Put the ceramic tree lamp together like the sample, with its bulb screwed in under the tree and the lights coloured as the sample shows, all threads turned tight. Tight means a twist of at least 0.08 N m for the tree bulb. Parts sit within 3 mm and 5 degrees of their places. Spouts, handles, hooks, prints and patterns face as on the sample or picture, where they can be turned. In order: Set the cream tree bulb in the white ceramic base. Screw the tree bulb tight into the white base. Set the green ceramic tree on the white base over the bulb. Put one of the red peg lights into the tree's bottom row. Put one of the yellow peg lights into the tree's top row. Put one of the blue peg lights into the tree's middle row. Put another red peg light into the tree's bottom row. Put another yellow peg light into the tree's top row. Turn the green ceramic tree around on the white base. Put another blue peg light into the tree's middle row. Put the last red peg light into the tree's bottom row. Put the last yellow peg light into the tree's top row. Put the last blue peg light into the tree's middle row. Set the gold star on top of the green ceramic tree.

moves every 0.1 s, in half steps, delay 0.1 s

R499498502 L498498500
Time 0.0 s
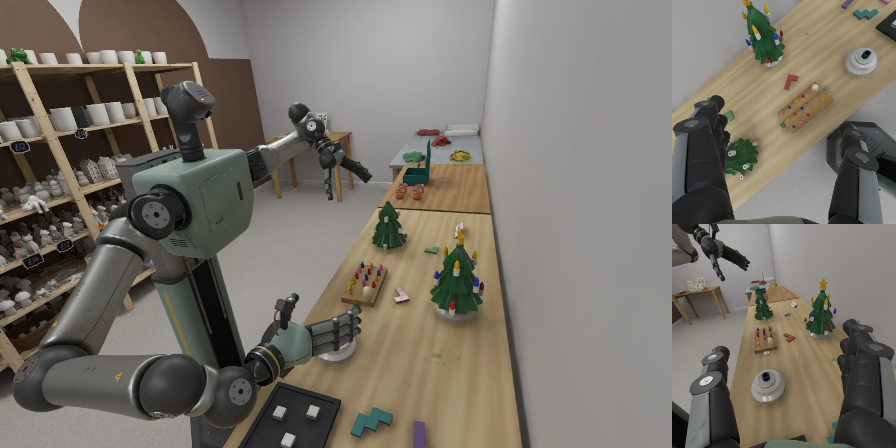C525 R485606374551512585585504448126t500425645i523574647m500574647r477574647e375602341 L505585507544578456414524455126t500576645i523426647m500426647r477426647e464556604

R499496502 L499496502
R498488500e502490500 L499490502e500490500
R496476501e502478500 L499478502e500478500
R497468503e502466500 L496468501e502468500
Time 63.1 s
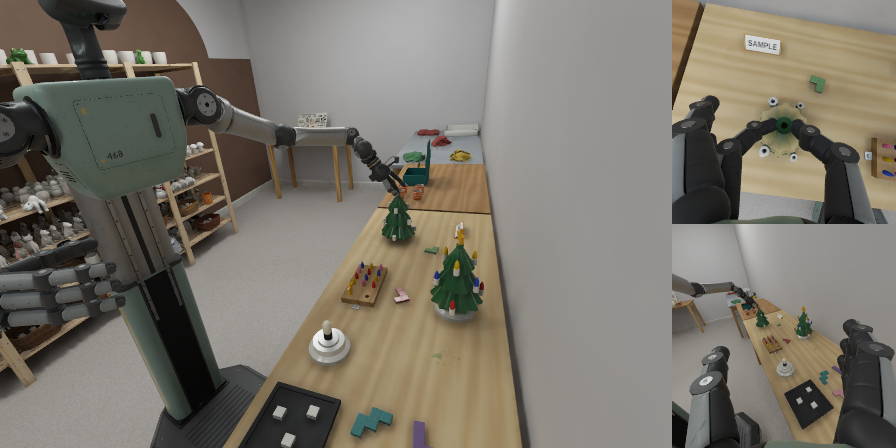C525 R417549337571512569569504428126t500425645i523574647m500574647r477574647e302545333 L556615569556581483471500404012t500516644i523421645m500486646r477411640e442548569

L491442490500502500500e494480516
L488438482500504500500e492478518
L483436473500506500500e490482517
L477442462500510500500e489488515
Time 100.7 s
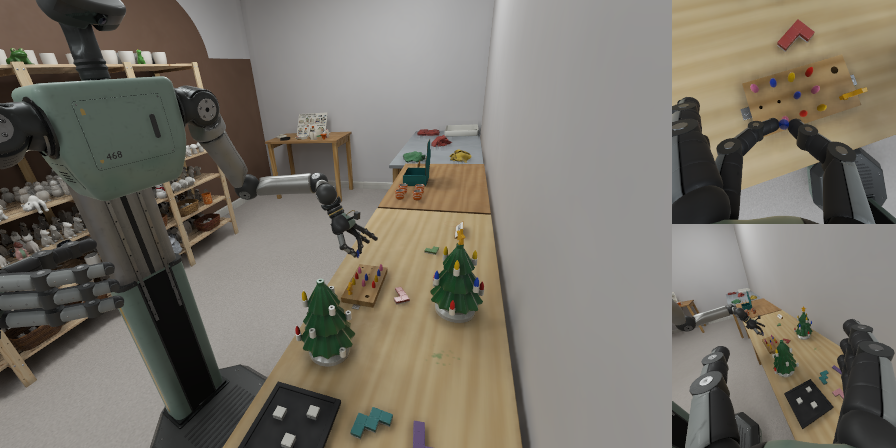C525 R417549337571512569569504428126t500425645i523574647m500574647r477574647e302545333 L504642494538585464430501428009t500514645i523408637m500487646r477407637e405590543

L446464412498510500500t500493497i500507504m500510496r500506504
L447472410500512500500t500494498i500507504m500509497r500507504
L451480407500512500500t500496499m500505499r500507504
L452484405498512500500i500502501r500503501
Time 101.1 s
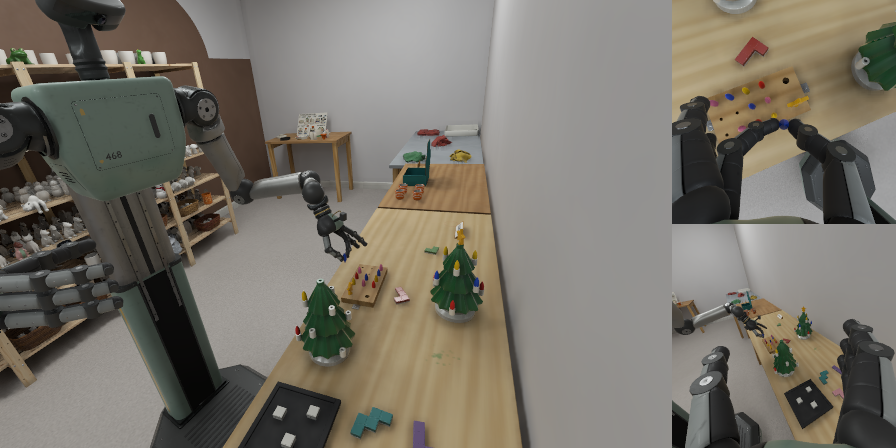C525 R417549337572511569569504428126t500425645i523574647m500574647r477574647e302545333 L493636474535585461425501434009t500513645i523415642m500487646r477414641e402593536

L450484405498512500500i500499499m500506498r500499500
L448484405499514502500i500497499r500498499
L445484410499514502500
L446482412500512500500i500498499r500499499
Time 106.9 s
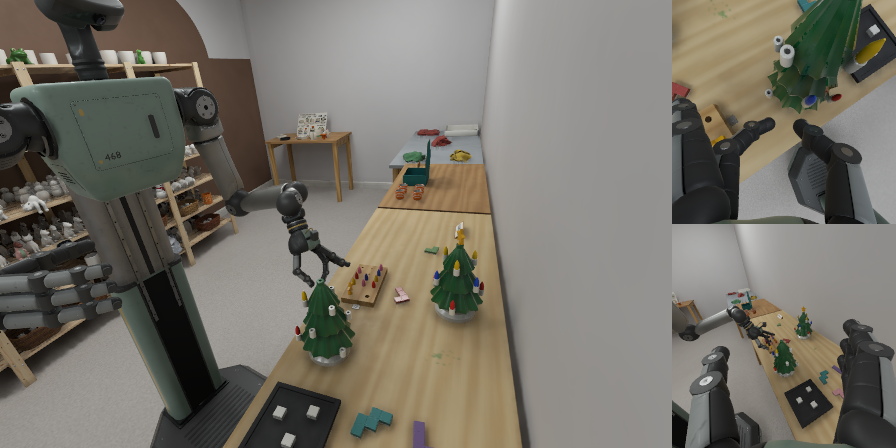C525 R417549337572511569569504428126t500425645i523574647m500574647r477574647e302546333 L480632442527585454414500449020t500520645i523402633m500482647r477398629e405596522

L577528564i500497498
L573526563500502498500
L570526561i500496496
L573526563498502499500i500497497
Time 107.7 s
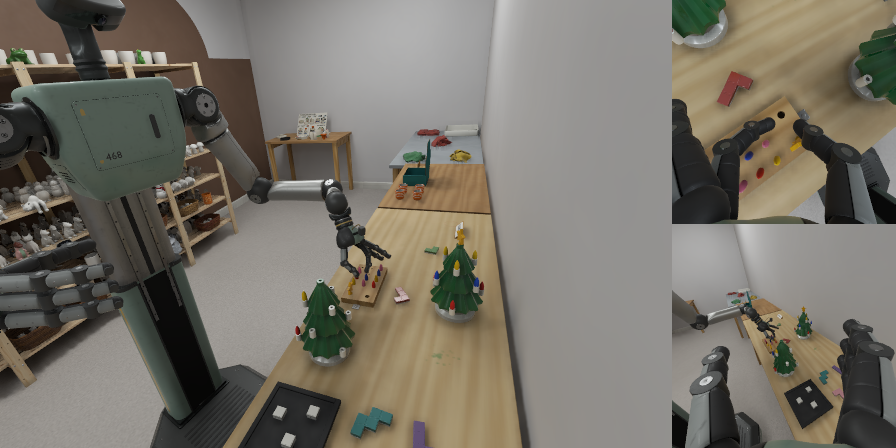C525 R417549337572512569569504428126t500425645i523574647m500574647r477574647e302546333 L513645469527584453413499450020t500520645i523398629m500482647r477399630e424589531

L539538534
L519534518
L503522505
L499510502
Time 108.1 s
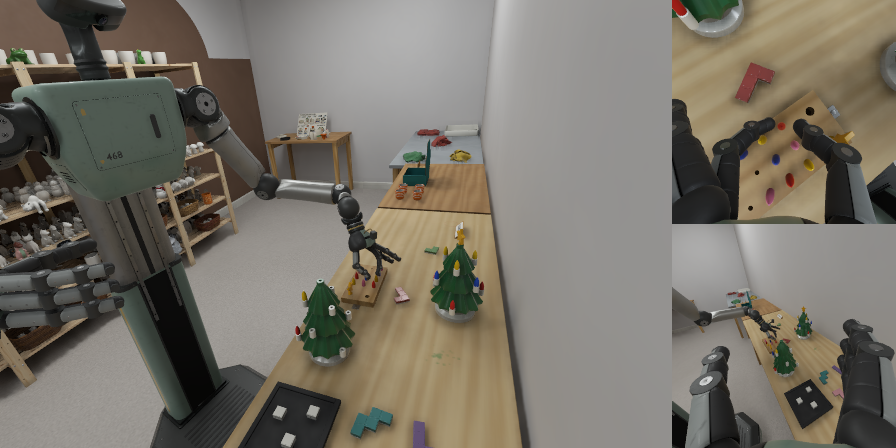C525 R417549337572512569569504428126t500425645i523574647m500574647r477574647e302546333 L519652473527584452413500451020t500520645i523398629m500482647r477399630e427587531

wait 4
L498498500
hold
L496498501
hold
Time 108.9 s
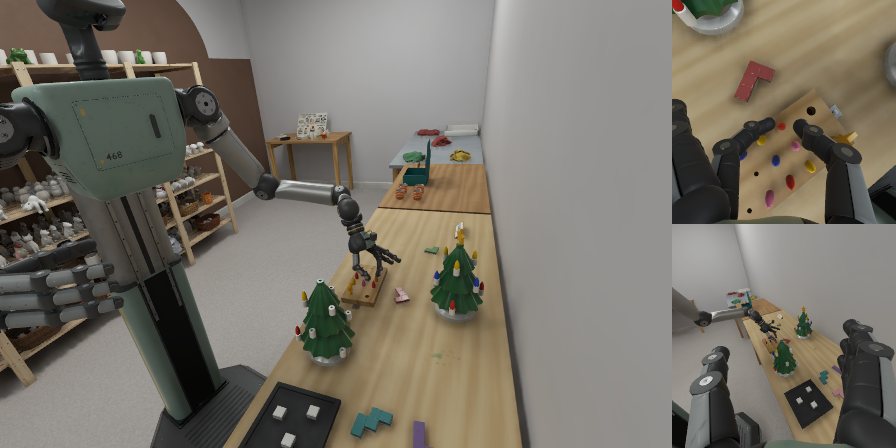C525 R417549337572511569569504428126t500425645i523574647m500574647r477574647e302546333 L518653473527584452413500451020t500520645i523398629m500482647r477399630e427587531

hold
hold
L501514504
L501528506
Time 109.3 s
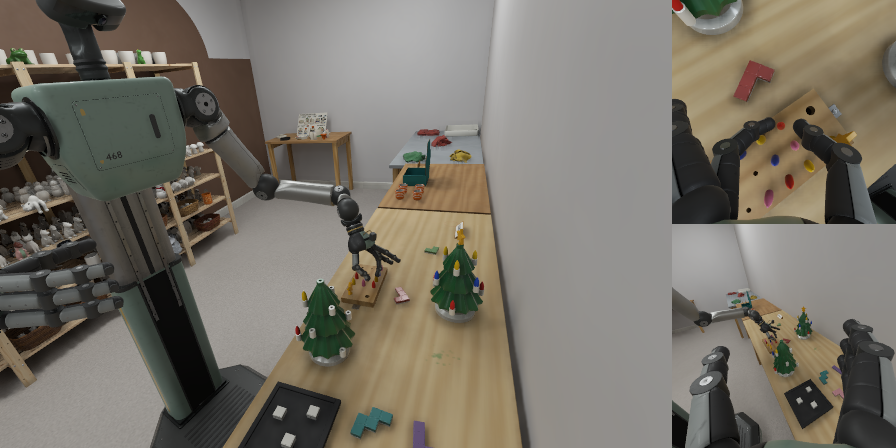C525 R417549337572511569569504428126t500425645i523574647m500574647r477574647e302546333 L518654473527584452413500451020t500520645i523398629m500482647r477399630e427587531

L501534504
L500532502t500497500m500502500
L498522500t500494500m500506500
L498512500
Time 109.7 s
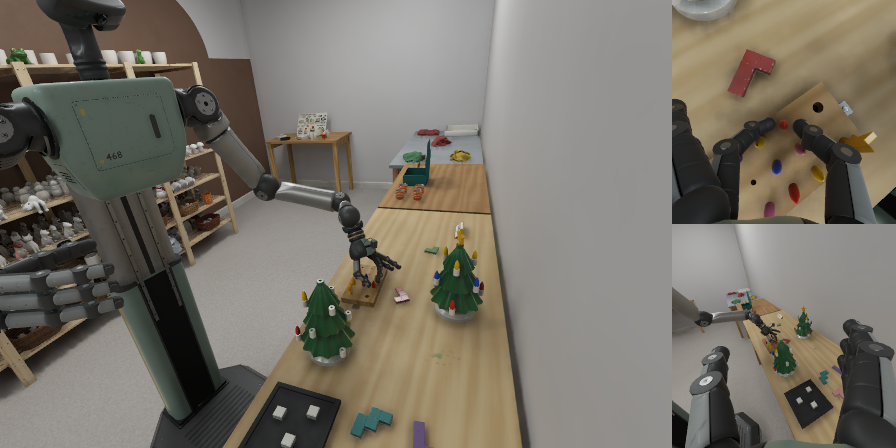C525 R417549337572512569569504428126t500425645i523574647m500574647r477574647e302546333 L519661474527584452413500451016t500518645i523398629m500484647r477399630e428587530

Lt500494500m500506500
L499500502t500494500m500506500
Lt500497499m500504498
L499498502t500495497i500503503m500509495r500501500
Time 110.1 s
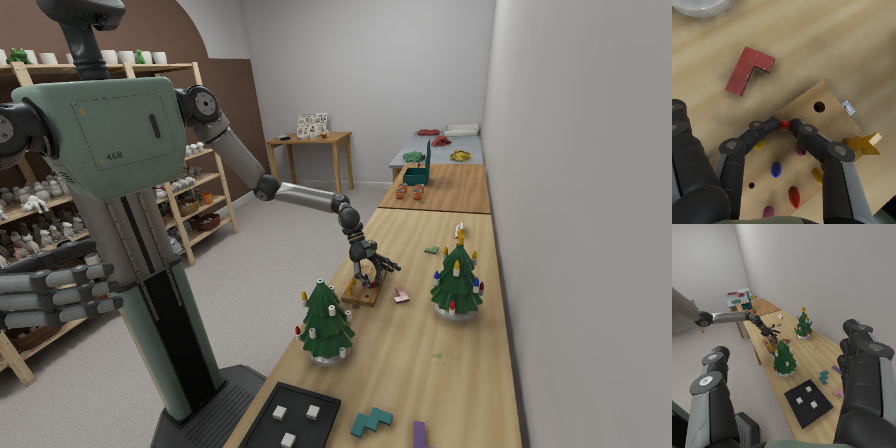C525 R417549337572511569569504428126t500425645i523574647m500574647r477574647e302546333 L519661474527584452413500451009t500514646i523398629m500487648r477399630e428587530

L499486502t500492496i500506505m500514493r500504504
L500470502r500507506
L500450502t500491496i500506505r500507505
L496440499500502500500i500506505r500506505
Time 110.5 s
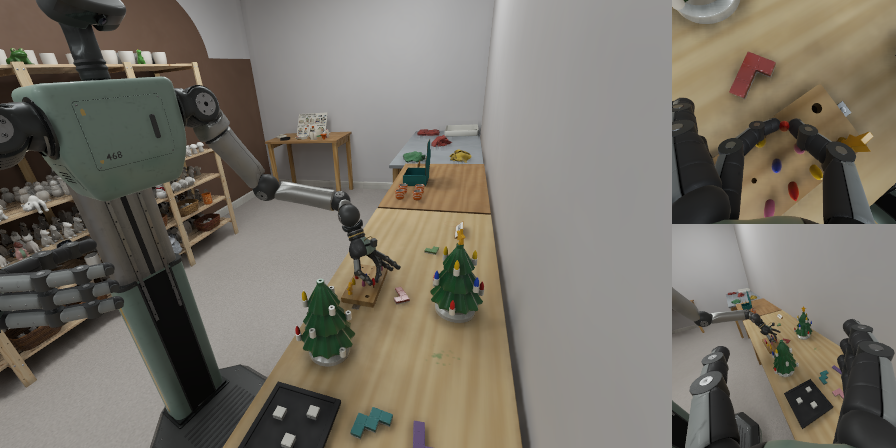C525 R417549337571511569569504428126t500425645i523574647m500574647r477574647e302546333 L519655474527584452413500451008t500514645i523404634m500488646r477406636e427587531

L488444484500512500500i500507505r500505504
L480454468500522500500i500507505r500506504
L473470455500532500500r500503502
L466484446500538502500i500504503
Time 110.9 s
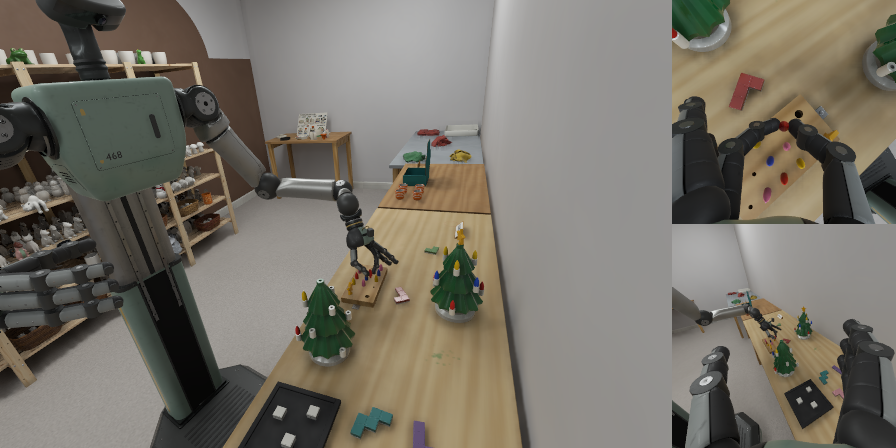C525 R417549337572511569569504428126t500425645i523574647m500574647r477574647e302546333 L515646467520584449407501464008t500513645i523411640m500488646r477414642e430586530

L466490446500538502500
L469490448498538500500i500501500e539480482
L467492448498538500500e545472491
L467492448500540500500e551468492
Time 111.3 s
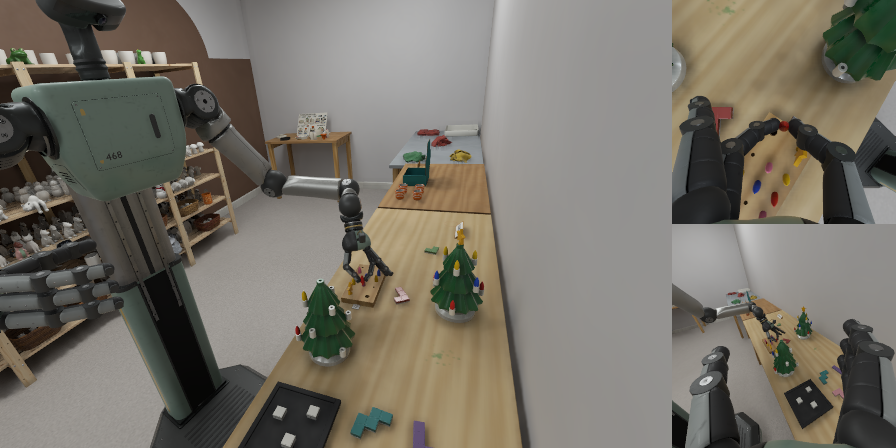C525 R417549337572511569569504428126t500425645i523574647m500574647r477574647e302545333 L507644455504584446400500492008t500513645i523415643m500488646r477414642e438582527

L466492446500540500500e552466487
L466490444498538500500e551464480
L467492448498536500500e544466471
L470494454500532500500e539472466
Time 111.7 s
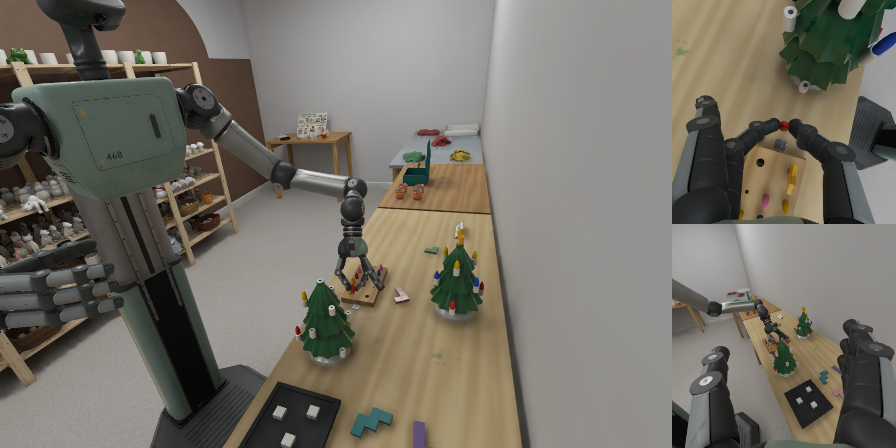C525 R417549337572512569569504428126t500425645i523574647m500574647r477574647e302545333 L500643444488584447402500521008t500513645i523417644m500488646r477414642e448575523

L474498461500524500500e530478470
L480500468500514500500e522484478
L482504476e511490487
L485506479e505496488
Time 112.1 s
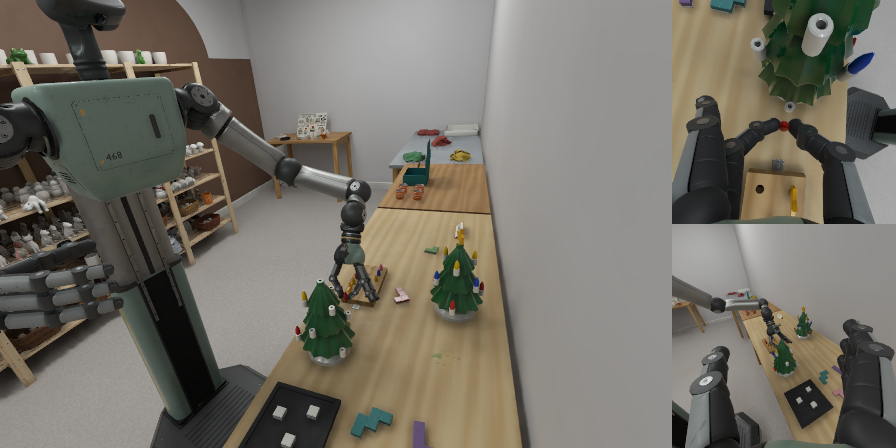C525 R417549337571511569569504428126t500425645i523574647m500574647r477574647e302546333 L495644436482584449405500533008t500513645i523417644m500488646r477414642e453572519

L490502486498500500500
hold
hold
hold
hold
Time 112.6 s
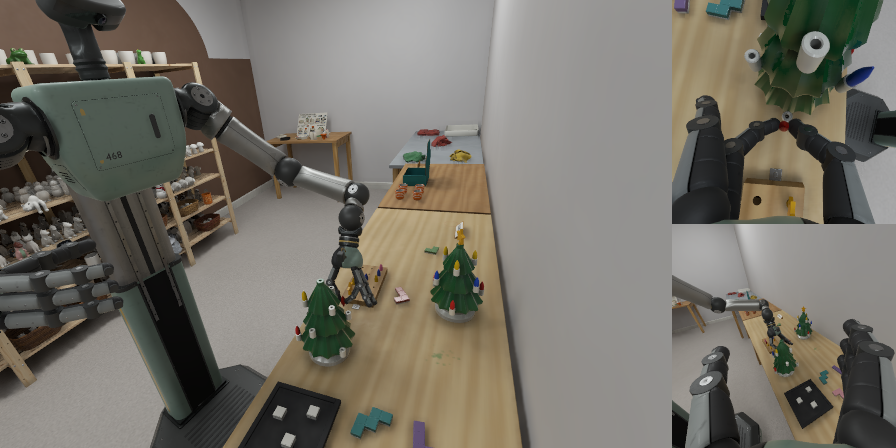C525 R417549337572511569569504428126t500425645i523574647m500574647r477574647e302545333 L494644434482584449405500533008t500513645i523417644m500488646r477414642e453572518

hold
L499498504
hold
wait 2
L490500494
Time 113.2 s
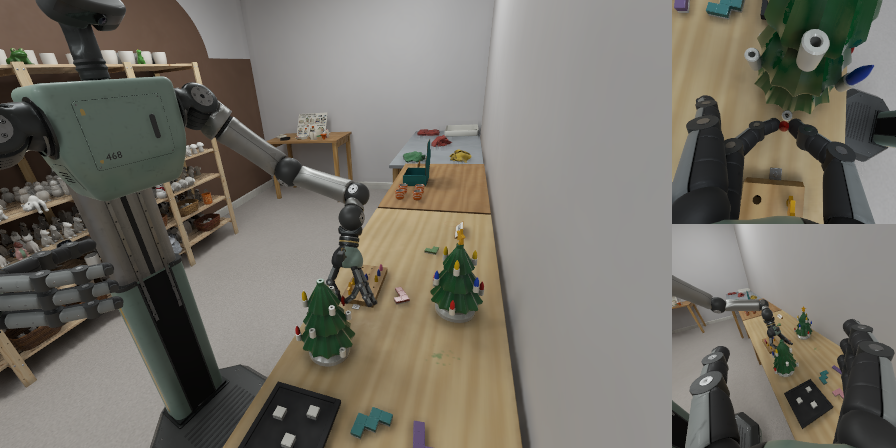C525 R417549337572511569569504428126t500425645i523574647m500574647r477574647e302545333 L494644434482584449405500533008t500513645i523417644m500488646r477414642e453572519

L485502487
L485504487
L490502492
L493504496
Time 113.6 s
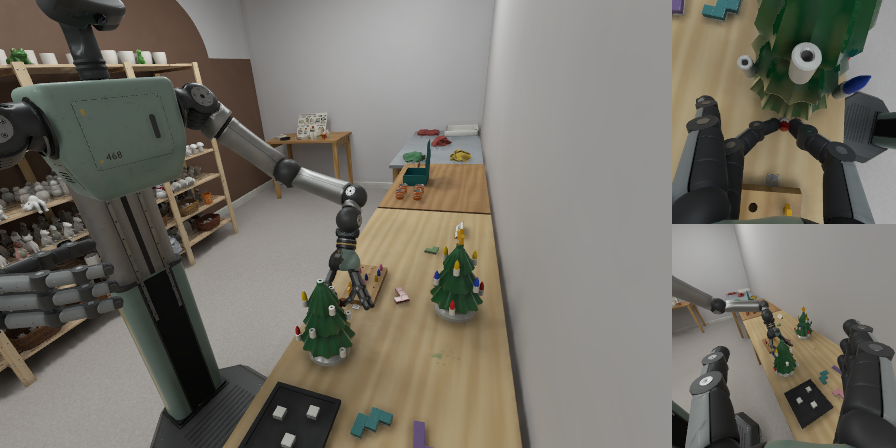C525 R417549337572511569569504428126t500425645i523574647m500574647r477574647e302545333 L492645432482584449406500533008t500513645i523417644m500488646r477414642e452573518

L498506499
L498508500
L499508502
L499508502
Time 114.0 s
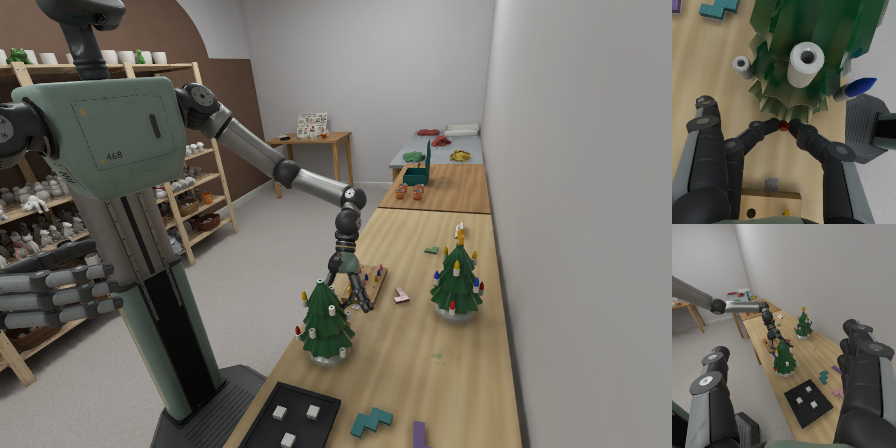C525 R417549337572511569569504428126t500425645i523574647m500574647r477574647e302545333 L492647431482584449406500533008t500513645i523417644m500488646r477414642e452573517

L499508502
L499508502
L499510502
hold
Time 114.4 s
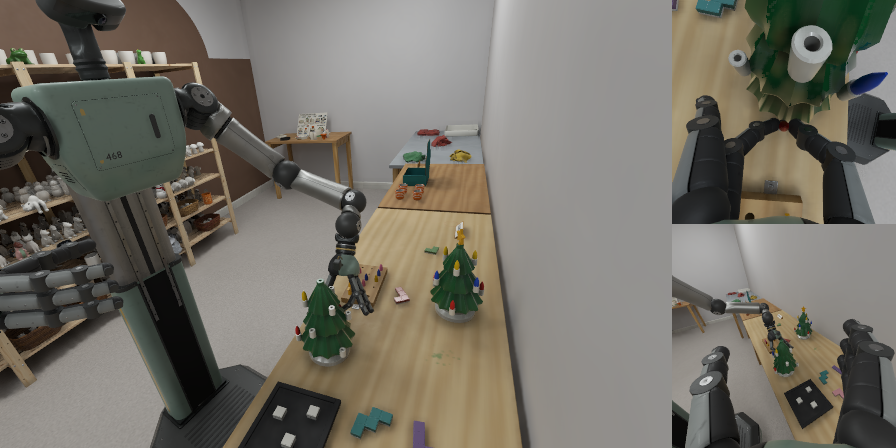C525 R417549337572511569569504428126t500425645i523574647m500574647r477574647e302545333 L491649431482584449406500533008t500513645i523417644m500488646r477414642e451574516

hold
hold
Lt500496499i500497498m500507498r500499499
Lt500499500i500499500m500501500r500499500
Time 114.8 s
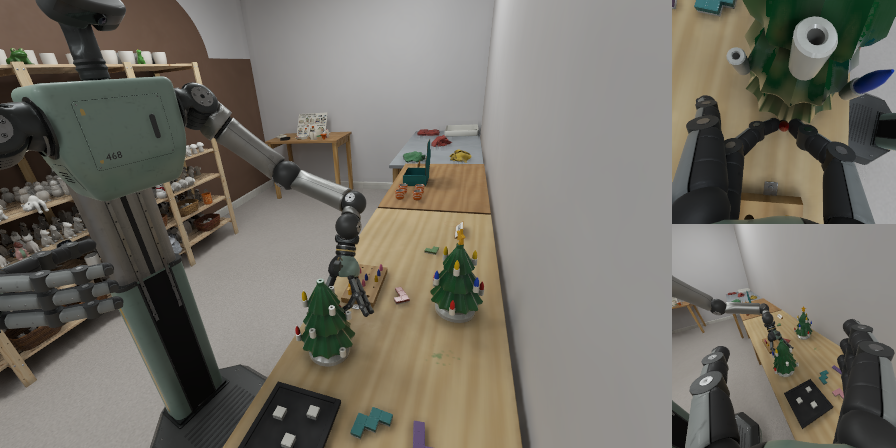C525 R417549337572511569569504428126t500425645i523574647m500574647r477574647e302545333 L491649431482584449406500533008t500513645i523418644m500488646r477414642e451574516

Lt500501500m500499500
Lr500499499
Lt500501499m500500499
Lt500502499m500499499
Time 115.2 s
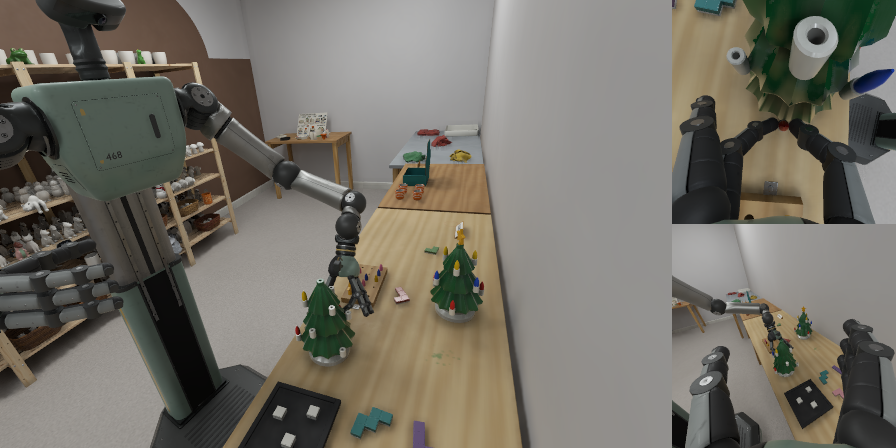C525 R417549337571511569569504428126t500425645i523574647m500574647r477574647e302545333 L491649431482584449405500533011t500515645i523417644m500486647r477414642e451574516

Lt500505500i500496497m500496500r500497499
Lr500498499
Li500491494r500493495
Li500488492r500494496
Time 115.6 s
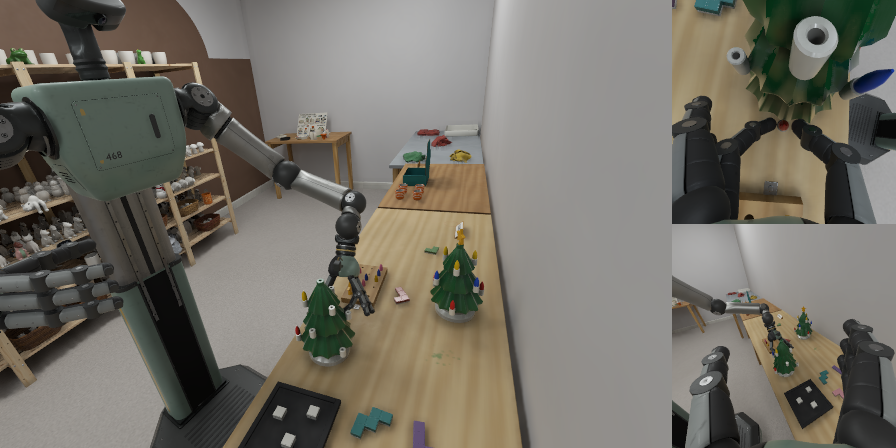C525 R417549337572511569569504428126t500425645i523574647m500574647r477574647e302545333 L491649431482584449405500533019t500519645i523413641m500483647r477412641e451574516

L500492510i500488491r500488491
L505480521i500491492
L513470538500498500500i500496496r500494495
L521466553500496500500i500494495r500496496e512480540
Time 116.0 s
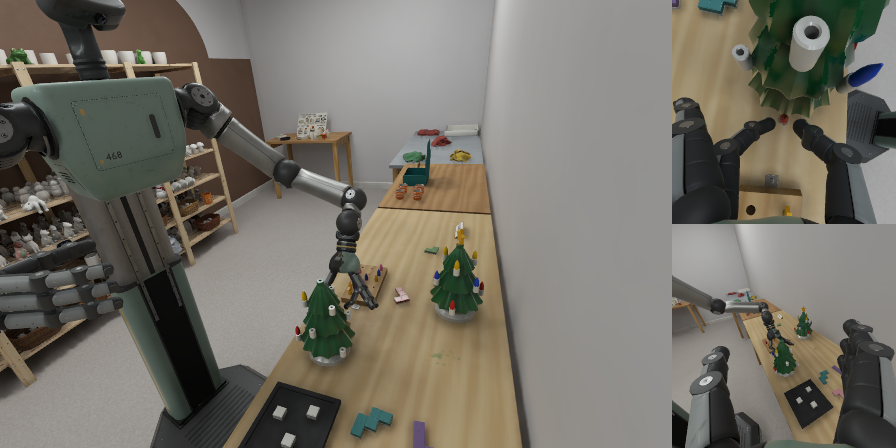C525 R417549337571511569569504428126t500425645i523574647m500574647r477574647e302545333 L493646435482584449405500532020t500520645i523404635m500482647r477402633e452573520

L527474561500486500500r500496496e507478554
L532488564498474500500
L535500568498466500500i500497497
L539506569500464500500
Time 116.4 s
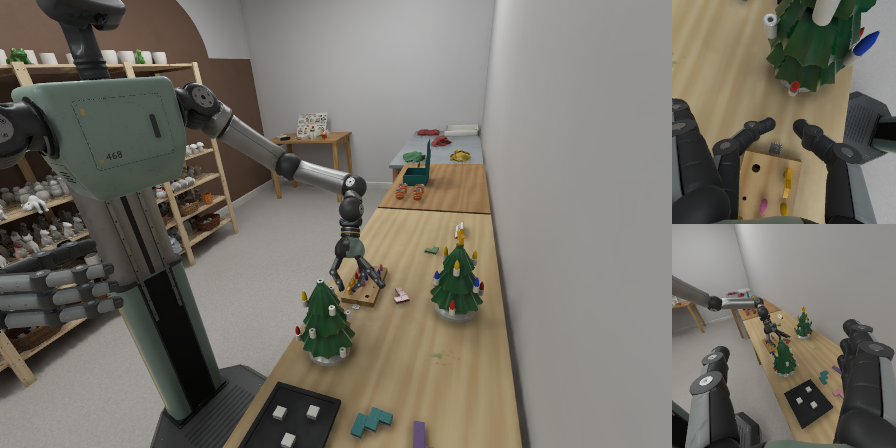C525 R417549337571511569569504428126t500425645i523574647m500574647r477574647e302545333 L500643449491584446401500515020t500520645i523398630m500482647r477398629e450570533

L542506570500462500500
L542506570500462500500i500497497
L539506567500462500500
L538504565500462500500
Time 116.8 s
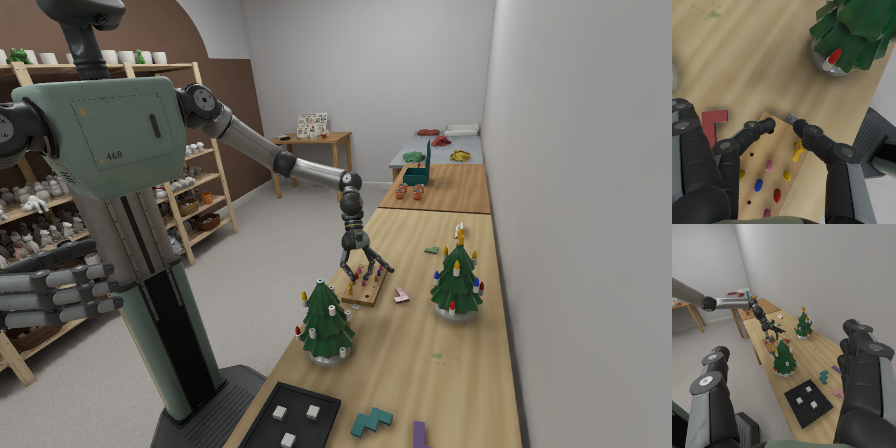C525 R417549337572511569569504428126t500425645i523574647m500574647r477574647e302545333 L510644463507584446401500487020t500520645i523400631m500482647r477398629e445570543

L536506565500464500500
L540506571500462500500
L536512565500464500500
L532518554500470498500
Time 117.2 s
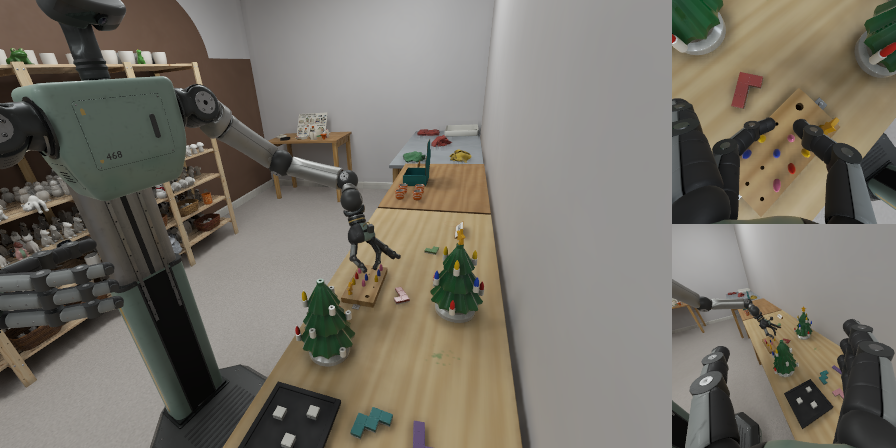C525 R417549337571512569569504428126t500425645i523574647m500574647r477574647e302545333 L519646477521584450408499461020t500520645i523400631m500482647r477398629e440570549

L521526536501480498500
L509530518502492500500
L503522505500498500500
L500510500
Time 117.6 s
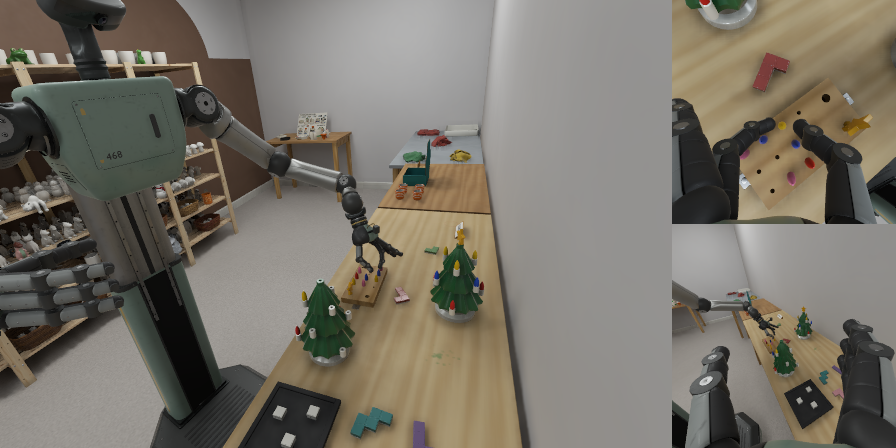C525 R417549337572512569569504428126t500425645i523574647m500574647r477574647e302545333 L522652482526584452412500452020t500520645i523400631m500482647r477398629e438572549

hold
hold
hold
hold
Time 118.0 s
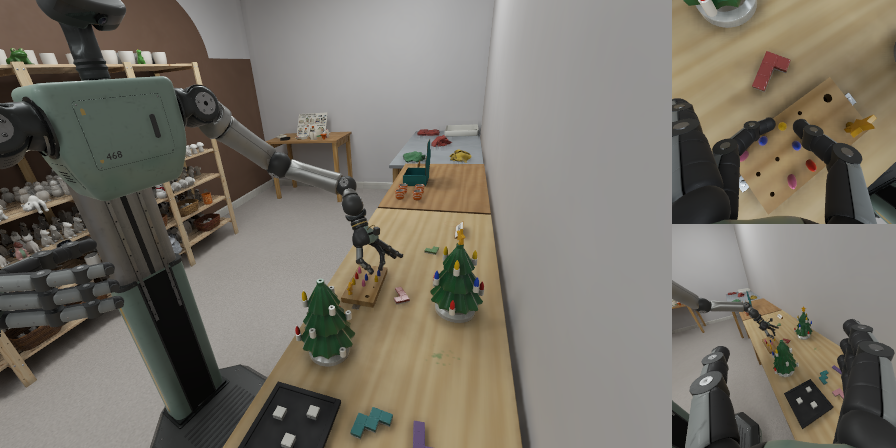C525 R417549337571512569569504428126t500425645i523574647m500574647r477574647e302545333 L522652482526584452412500452020t500520645i523400631m500482647r477398629e438572549

hold
L498498500
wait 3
L499510502
L499522504
L499526502
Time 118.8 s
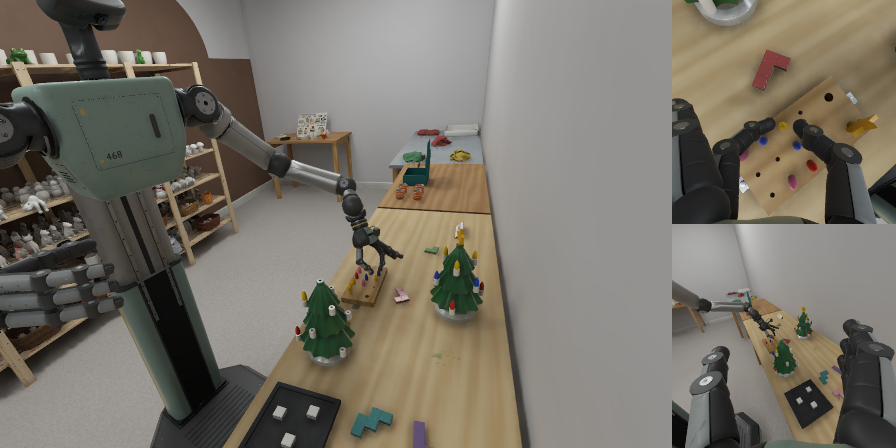C525 R417549337572512569569504428126t500425645i523574647m500574647r477574647e302545333 L522655482526584452412500452020t500520645i523400631m500482647r477398629e438573548

L499524502
L499524502
L498520500t500498500i500498498m500502500
L498514500t500495500m500505500
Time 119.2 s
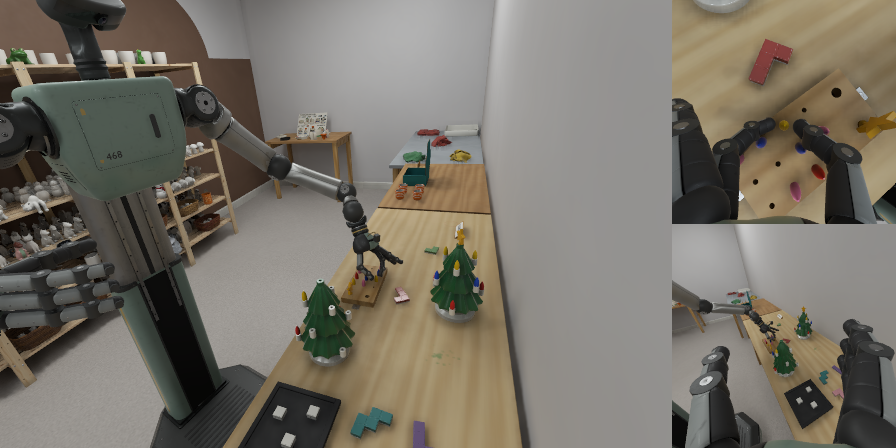C525 R417549337572512569569504428126t500425645i523574647m500574647r477574647e302545333 L522660483526584452412500452019t500520645i523400631m500483647r477398629e439574545

L498508500t500495500m500505500
Lt500495500m500505500
Lt500495500m500505500
Lt500499500m500501500
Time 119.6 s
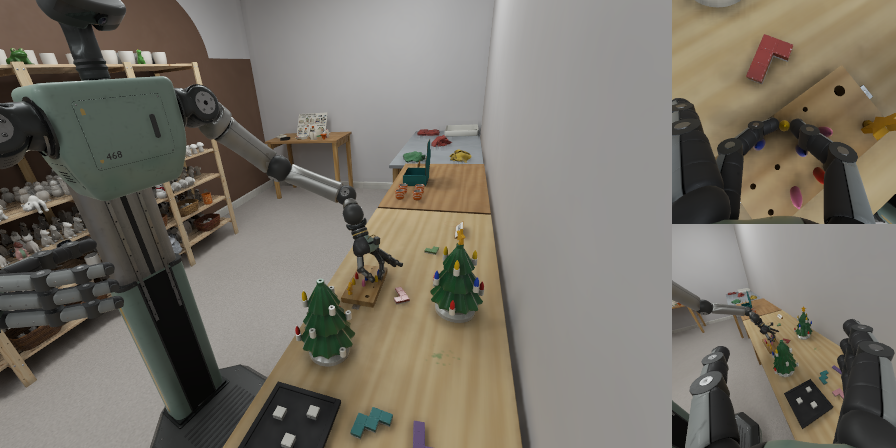C525 R417549337572512569569504428126t500425645i523574647m500574647r477574647e302545333 L522662483526584452412500452010t500515645i523401632m500487647r477398629e439574545

L499496502t500497498i500498498m500506497r500501501
L499486502t500494497i500501501m500511495r500504504
L499470502t500492496i500504503m500513494r500506505
L499454502i500506505r500506505
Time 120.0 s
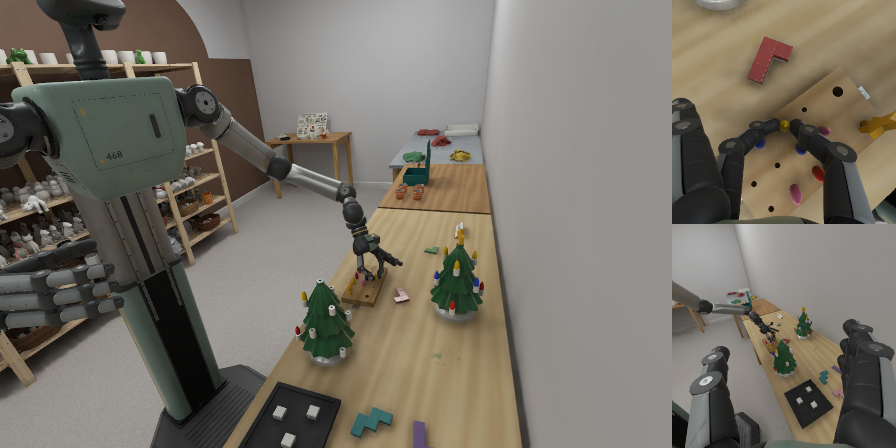C525 R417549337571512569569504428126t500425645i523574647m500574647r477574647e302545333 L522659483526584452412500452008t500514645i523403634m500489646r477401632e438574546

L497440497t500492497i500506505r500506505e506480523
L487432479500508500500i500507505r500506505
L474426459500518500500i500505503r500507505
L465432441500526500500
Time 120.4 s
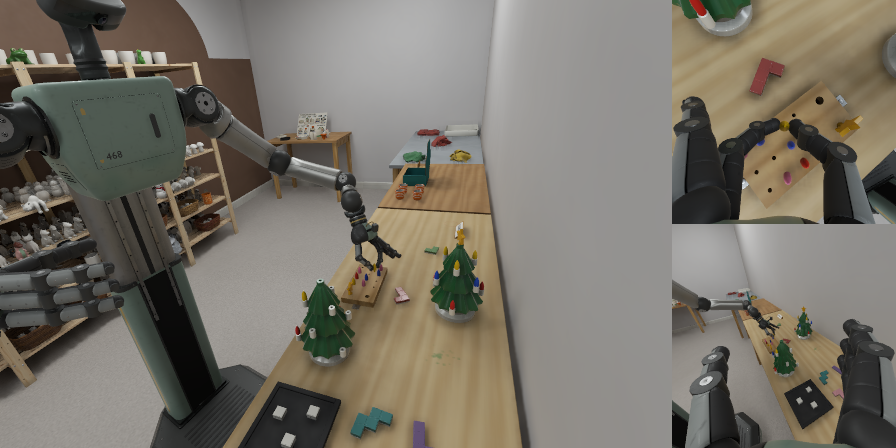C525 R417549337571512569569504428126t500425645i523574647m500574647r477574647e302545333 L519645478523584451409500458008t500514644i523412641m500489646r477408638e439570551

L457440426500532500500
L452446421498536500500i500497498r500504502
L452444419498538500500r500505503
L452444421500538500500
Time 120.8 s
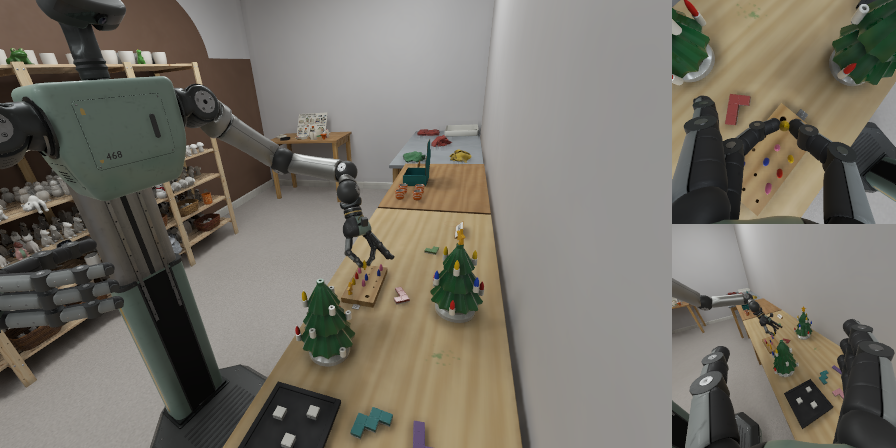C525 R417549337572512569569504428126t500425645i523574647m500574647r477574647e302545333 L509632461510584446402500482008t500514644i523415643m500489646r477414641e445568546

L452446421500536500500r500505502e545484456
L454446421500536500500e553466463
L454446421500534502500e559456461
L458452430499532502500r500504502e554456458
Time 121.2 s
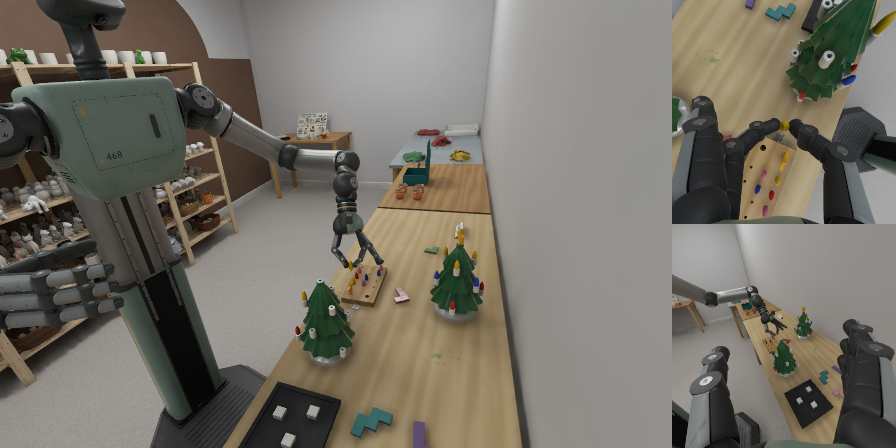C525 R417549337572511569569504428126t500425645i523574647m500574647r477574647e302545333 L499621444496584446400501508008t500514644i523415642m500489646r477419643e455562538

L460460436498530500500e545462458
L467474450500520500500e533470465
L475488463500510500500e521482474
L481496472e511494479
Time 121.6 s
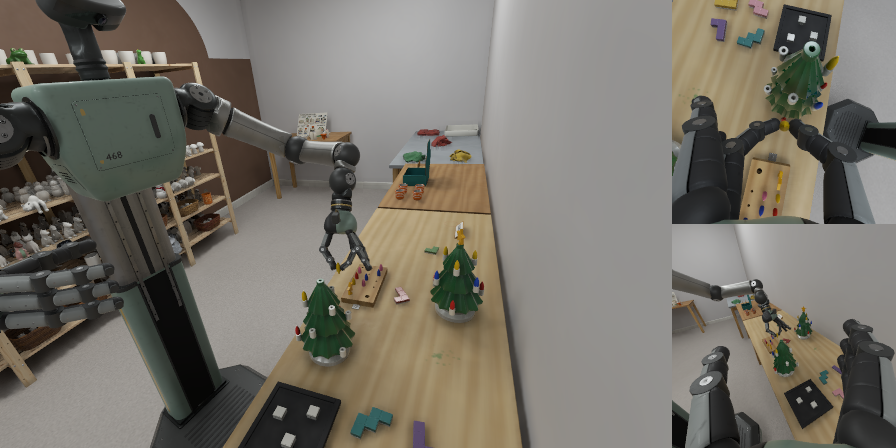C525 R417549337571511569569504428126t500425645i523574647m500574647r477574647e302545333 L492616432487584448403500524008t500514644i523414642m500489646r477422645e462556532

L485502479
L491502490
hold
hold
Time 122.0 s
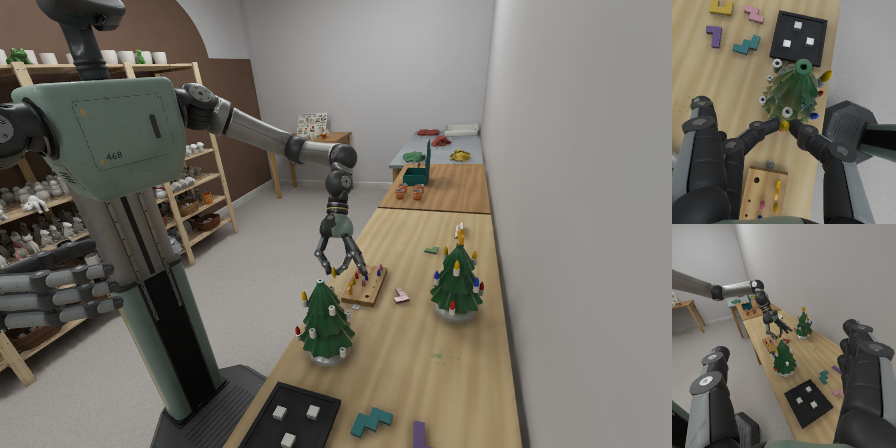C525 R417549337571511569569504428126t500425645i523574647m500574647r477574647e302546333 L491616429487584447403500524008t500514644i523414642m500489646r477422645e462556530

L499498502
L498498500
L494500491
L487502480
L487504479
L490504484
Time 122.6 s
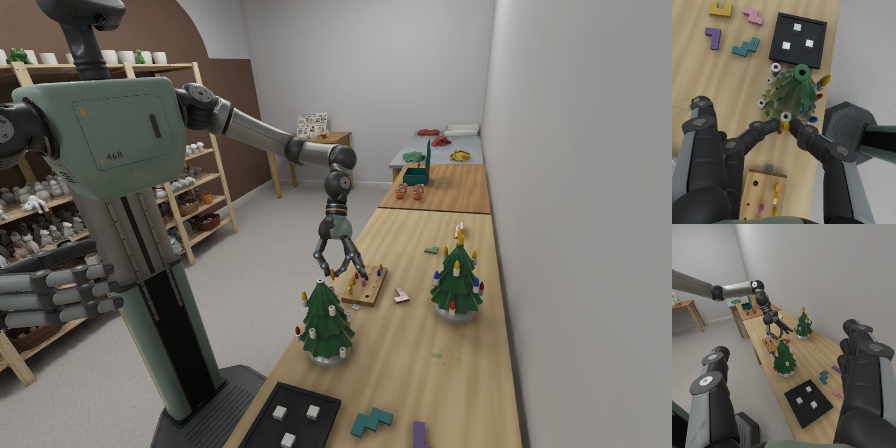C525 R417549337572512569569504428126t500425645i523574647m500574647r477574647e302546333 L489617426487584447403500524008t500514644i523414642m500489646r477422645e462557527

L494504491
L498506499
L499508502
L499508502
